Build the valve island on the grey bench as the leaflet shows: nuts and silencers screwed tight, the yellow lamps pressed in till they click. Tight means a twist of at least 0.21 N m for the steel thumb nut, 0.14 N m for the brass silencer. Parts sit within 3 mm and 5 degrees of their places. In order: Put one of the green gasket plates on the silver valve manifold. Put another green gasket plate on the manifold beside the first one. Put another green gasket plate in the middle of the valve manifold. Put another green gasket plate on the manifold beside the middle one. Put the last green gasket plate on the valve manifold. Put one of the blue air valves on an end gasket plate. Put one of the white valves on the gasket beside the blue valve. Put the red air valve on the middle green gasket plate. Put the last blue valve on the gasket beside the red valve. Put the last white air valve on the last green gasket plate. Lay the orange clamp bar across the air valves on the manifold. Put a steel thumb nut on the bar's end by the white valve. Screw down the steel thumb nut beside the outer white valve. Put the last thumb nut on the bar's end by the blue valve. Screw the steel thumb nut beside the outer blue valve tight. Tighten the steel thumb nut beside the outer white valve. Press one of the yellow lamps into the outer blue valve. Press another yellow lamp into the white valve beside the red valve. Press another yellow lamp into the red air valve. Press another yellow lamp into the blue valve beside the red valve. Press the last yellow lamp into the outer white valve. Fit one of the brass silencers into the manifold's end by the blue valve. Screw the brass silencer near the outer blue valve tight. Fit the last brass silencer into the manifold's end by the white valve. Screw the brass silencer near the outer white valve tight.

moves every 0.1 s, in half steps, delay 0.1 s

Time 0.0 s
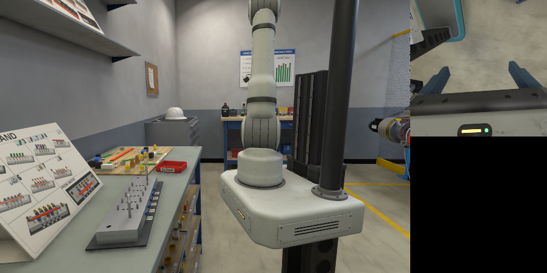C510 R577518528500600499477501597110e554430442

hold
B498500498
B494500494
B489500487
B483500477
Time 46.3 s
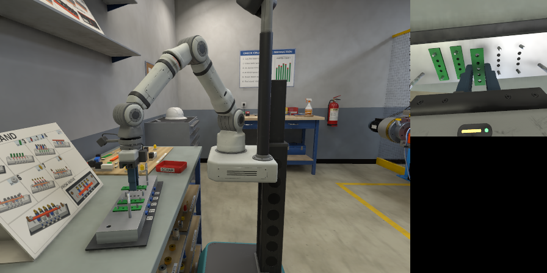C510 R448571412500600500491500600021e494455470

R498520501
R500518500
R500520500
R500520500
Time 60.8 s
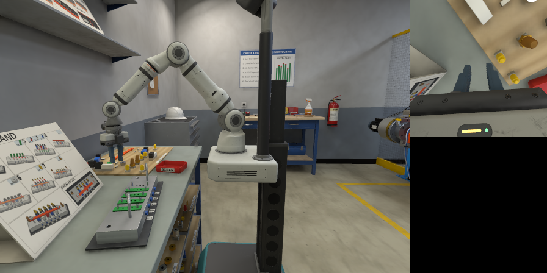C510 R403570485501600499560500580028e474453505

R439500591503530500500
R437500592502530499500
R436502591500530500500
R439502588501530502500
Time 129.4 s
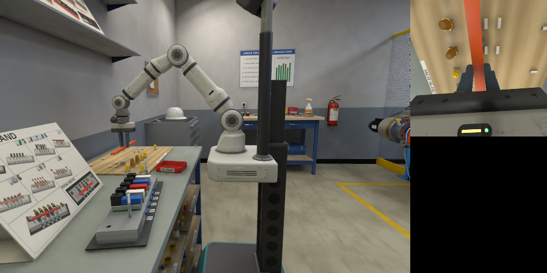C510 R398563525500600501400500503020e474450525

R546488404499496498500
R546490404
R546490404500496500500
R546490404
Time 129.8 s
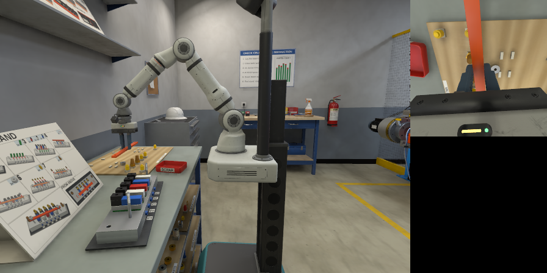C510 R408561504501600501400501501020e481445516

R545488405497498500500
R543488404497498500500
R545488402499496498500
R545490402
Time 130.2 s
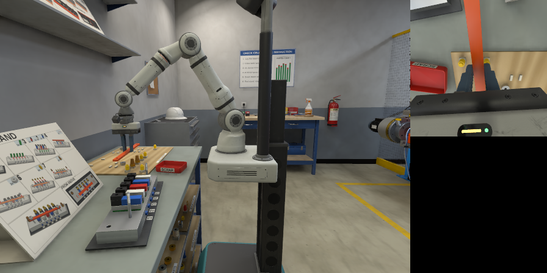C510 R418559483500600501400500499020e488442507

R546490404500498500500
R546488404500496500500
R546488404
R543488404499498498500
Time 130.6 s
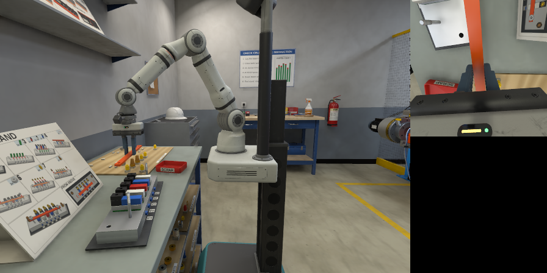C510 R428557462500600501400500496020e493442499

R543490404497498500500
R545490402497496500500
R545488402
R543488404500498500500
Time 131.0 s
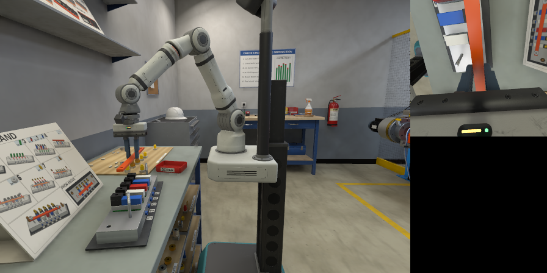C510 R438555441500600501400500494020e497442491

R543490404500496500500
R542496408
R539504418499498498500
R526514442
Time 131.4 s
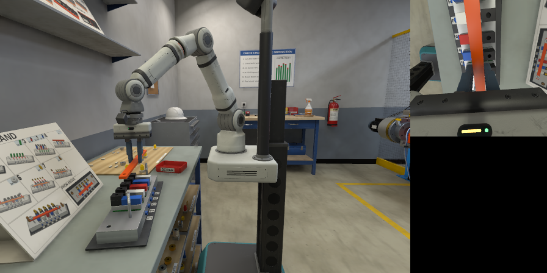C510 R448553420500600501400500492020e500446481

R513522470
R505516490
hold
hold
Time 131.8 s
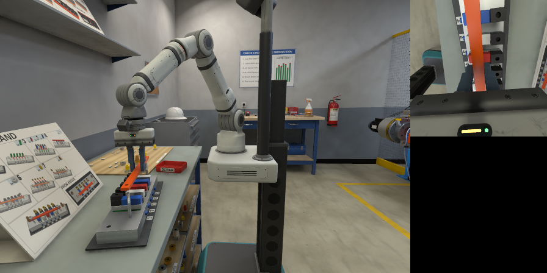C510 R452557412501600501400501492020e500449476

R500498500
R500500500
R501508502
R501514502
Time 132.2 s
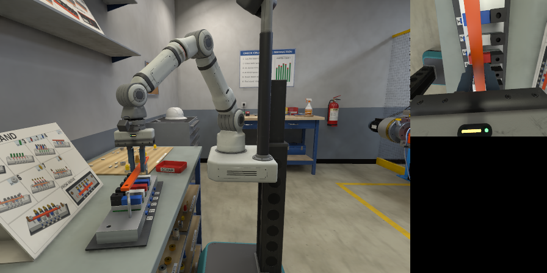C510 R452557412500600500400500492020e500449476

R501516502
R500514500
R500512500
R500510500
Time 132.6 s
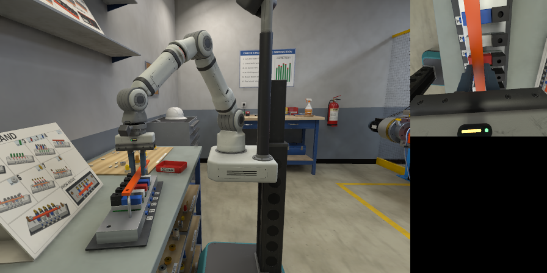C510 R452560412501600500400501492020e499450475

R500506500
hold
hold
R500510500501500502500
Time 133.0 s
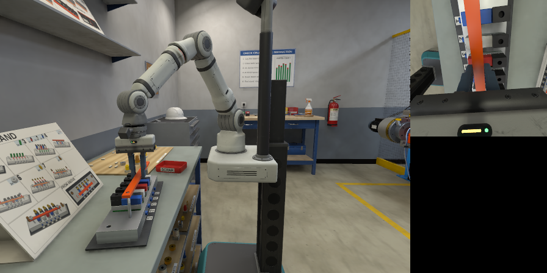C510 R452562412501600500400501492020e498450474

R500524500
R500528500
R500522500
R501516502
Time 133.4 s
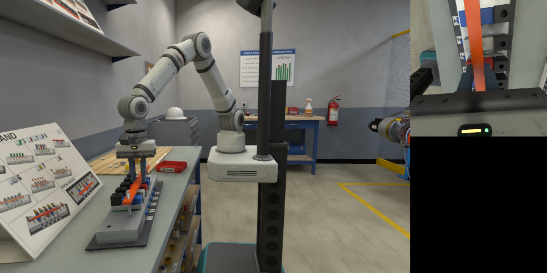C510 R452566412500600501400500491020e497452472

R500512500
R500506500
hold
hold
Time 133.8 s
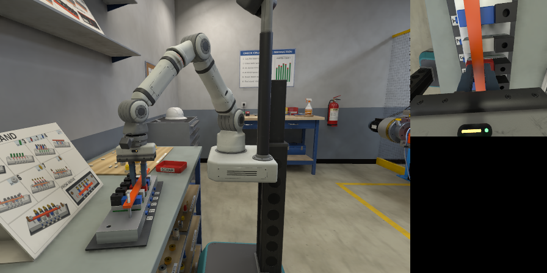C510 R452568412500600501400500492020e497453471

R501500502500500500515
R501500502500500500509
hold
R500500500
hold
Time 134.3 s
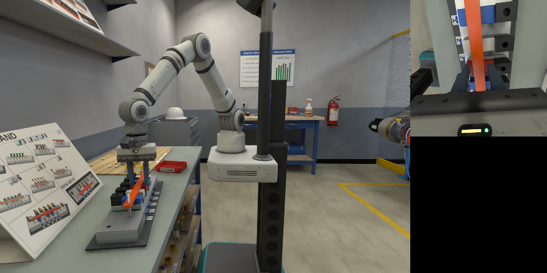C510 R452569412500600501400500491034e497453472

hold
R500496500
R500478500
R498460504
R490456519500498500500
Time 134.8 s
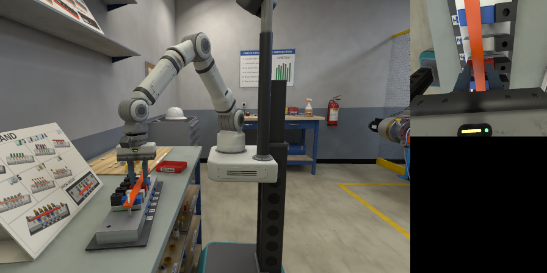C510 R452567412500600501400500492029e497452472

R479464540500498500509
R465482566500498500500
R458498585500496500500
R453506595500496500500
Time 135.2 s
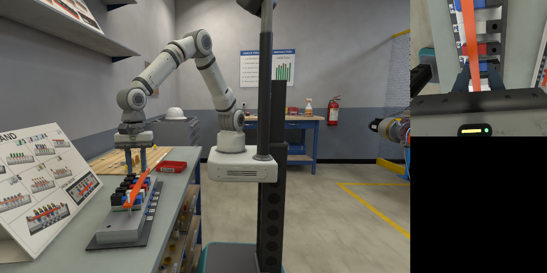C510 R449560418500600501400500490032e498448479

R453506595500496500500
R453506595
R451508593501496502500
R451508593501496502500
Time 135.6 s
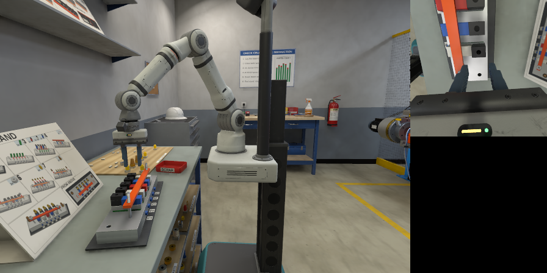C510 R438561438500600500401500487038e494445489

R451506593500496500500
R453506595502496499500
R454508593503496500500
R453508592501496502500
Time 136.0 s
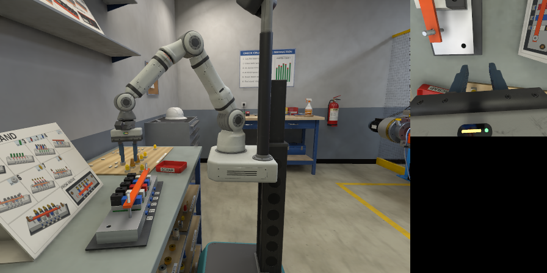C510 R426562461501600500401501484038e489444497

R451506593500496500500
R451506593500496500500
R451508593501496502500
R453508595
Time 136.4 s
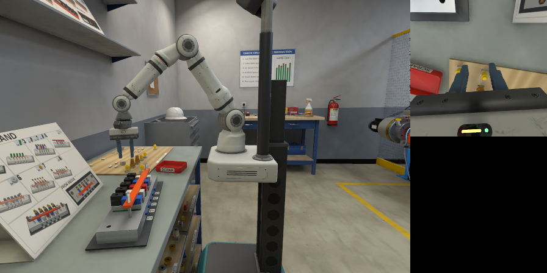C510 R416564481501600500402501481038e483445506

R453506595501496502500
R451506593
R453508592502496499500
R456514586
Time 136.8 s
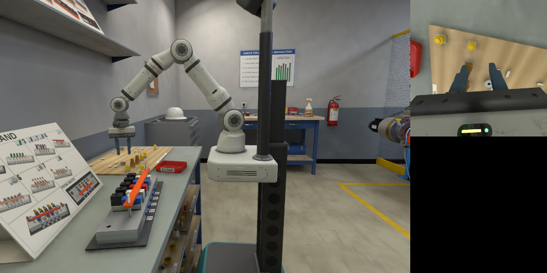C510 R405566502500600500402500478038e477448514

R460520575501498502500
R474524552501498502500
R487526527
R495516510
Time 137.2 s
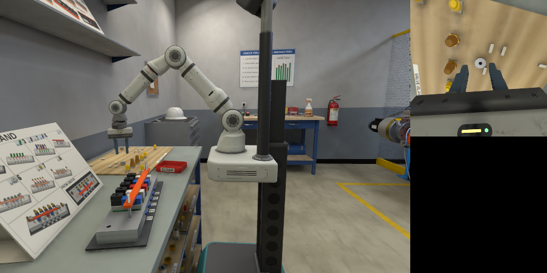C510 R397570518501600500403501476038e470453521

R498506501
R500500500
hold
R500504500
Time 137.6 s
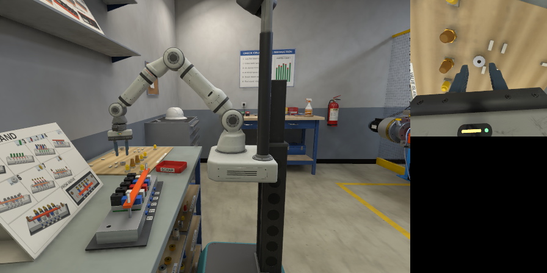C510 R396572519501600501403501476038e469455522

R498524501
R498544504
R498554504
R498548501
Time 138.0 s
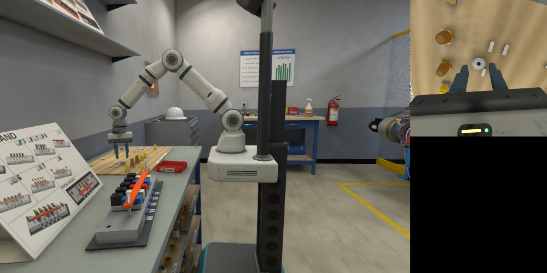C510 R396577519501600501403501476038e466457522

R500536500
R500522500
R503510500
hold
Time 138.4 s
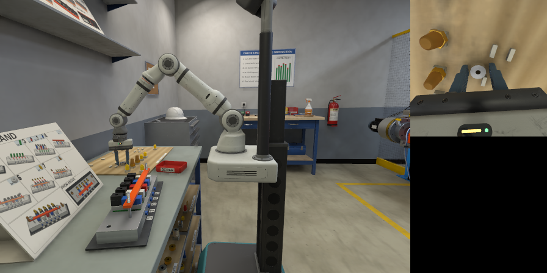C510 R396585520501600501403501476037e462461522

hold
R500504500500500500477
hold
hold
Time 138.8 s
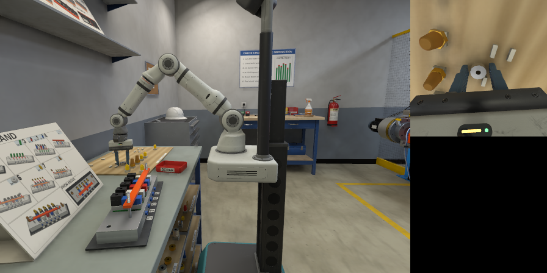C510 R396585520500600501403500476034e463461522

hold
R500502500
R500494500
R500482500
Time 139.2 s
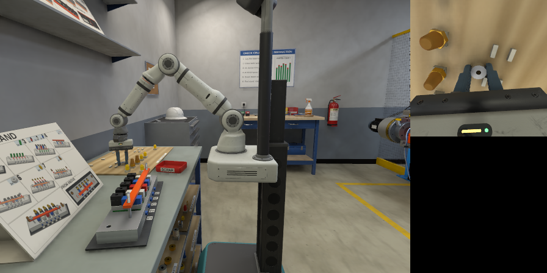C510 R396585520500600501403501476027e463461522

R500468500
R500462500
R499464498
R500470500
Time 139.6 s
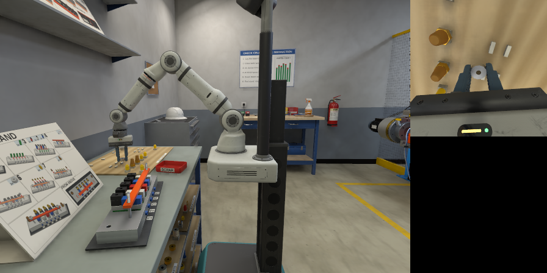C510 R396579520500600501403500476027e465458522

R500482500
hold
hold
R508482488500492500500
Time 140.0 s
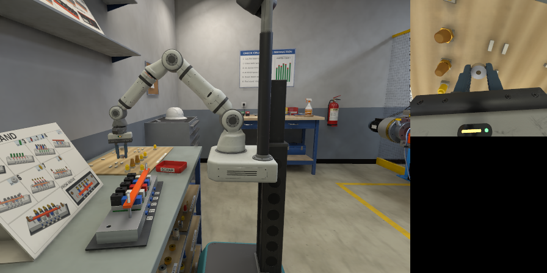C510 R396576520500600501403501476027e467456522

R520462472500480500500
R539458447500466500500
R551466428499452498500
R556474419499446498500
